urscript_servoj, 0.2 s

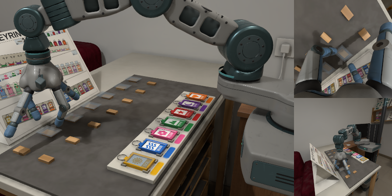R joints 13 -41 55 54 0 71 28, 678 209 902, 0 0 -100, 100 0 0, 56, tips 0 -37 158, 124 0 138, 0 37 157, -124 0 138. Torso joints 592. Camera 106 743 1276, 41 -82 -39, -89 -45 0
servoj([0.2240, -0.7187, 0.9660, 0.9353, -0.0017, 1.2439, 0.4955])
rq_move(166)
set_thumb([0.000, -0.037, 0.158])
set_index([0.124, 0.000, 0.138])
set_middle([0.000, 0.037, 0.157])
set_ring([-0.124, 0.000, 0.138])
set_torso([0.592])

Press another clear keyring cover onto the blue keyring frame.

servoj([0.2275, -0.7260, 0.9629, 0.9410, 0.0026, 1.2378, 0.4954])
set_thumb([0.000, -0.038, 0.158])
set_index([0.124, 0.000, 0.139])
set_ring([-0.123, 0.000, 0.138])
